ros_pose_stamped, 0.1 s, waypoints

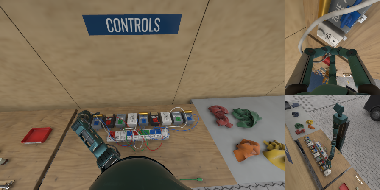R 564 388 134, 31 43 -85, -95 20 -25, 4, tips 0 -13 151, 2 1 146, -13 8 151. Base. Camera 110 -12 827, 69 -11 -72, -16 -99 0
pose: {position: {x: 0.5640, y: 0.3884, z: 0.1335}, orientation: {x: -0.631, y: 0.725, z: 0.061, w: 0.269}}
gripper: {position: 0.0042}
thumb: {thumb_x: 0.0000, thumb_y: -0.0133, thumb_z: 0.1512}
index: {index_x: 0.0023, index_y: 0.0013, index_z: 0.1461}
middle: {middle_x: -0.0131, middle_y: 0.0076, middle_z: 0.1507}
base: {forward: 0.0000, left: 0.0000, turn_left: 0.000}

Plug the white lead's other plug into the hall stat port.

pose: {position: {x: 0.5767, y: 0.4016, z: 0.1132}, orientation: {x: -0.630, y: 0.725, z: 0.061, w: 0.273}}
gripper: {position: 0.0006}
thumb: {thumb_x: 0.0000, thumb_y: 0.0038, thumb_z: 0.1418}
index: {index_x: -0.0095, index_y: -0.0050, index_z: 0.1374}
middle: {middle_x: 0.0079, middle_y: -0.0044, middle_z: 0.1367}
base: {forward: 0.0003, left: 0.0000, turn_left: 0.000}
